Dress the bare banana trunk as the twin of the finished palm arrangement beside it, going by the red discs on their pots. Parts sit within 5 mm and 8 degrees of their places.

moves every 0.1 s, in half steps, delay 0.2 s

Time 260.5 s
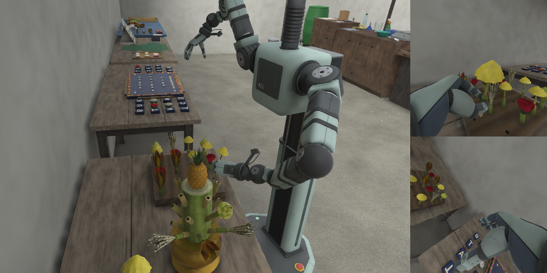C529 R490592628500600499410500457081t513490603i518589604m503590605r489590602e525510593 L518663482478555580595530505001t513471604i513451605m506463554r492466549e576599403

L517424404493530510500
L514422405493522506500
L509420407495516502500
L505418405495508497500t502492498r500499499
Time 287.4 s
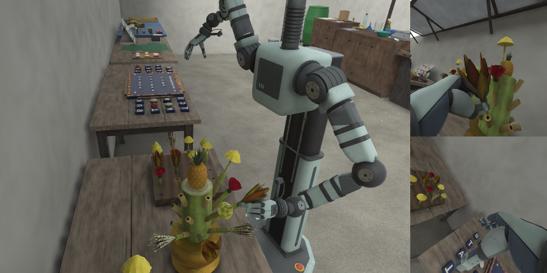C529 R490592628500600499410500457081t513490603i518589604m503590605r489590602e525510593 L530656419401505513514550585002t512472604i513453605m506462552r492464547e624628427

L492506498
L493506497
L493506497e498510510
hold
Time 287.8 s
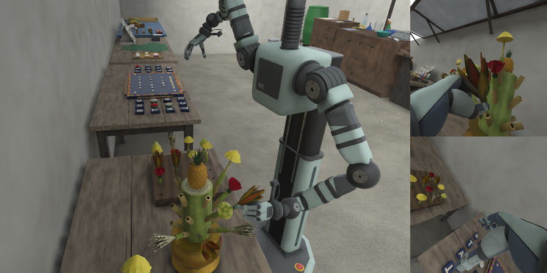C529 R490592628500600499410500457081t513490603i518589604m503590605r489590602e525510593 L528657418401505512513550585002t512472604i514453605m506462552r492464547e622629428

hold
L497502501
hold
hold
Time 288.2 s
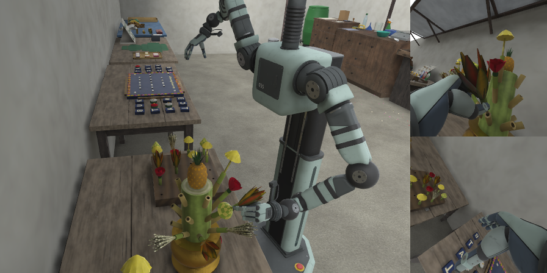C529 R490592629500600499410500457081t513490603i518589604m503590605r489590602e525510593 L527658418401505512513550585002t512472604i514453605m506462552r492464547e623630429

L508494502
L518486504
L524484505t502491497i501507497
L524484505
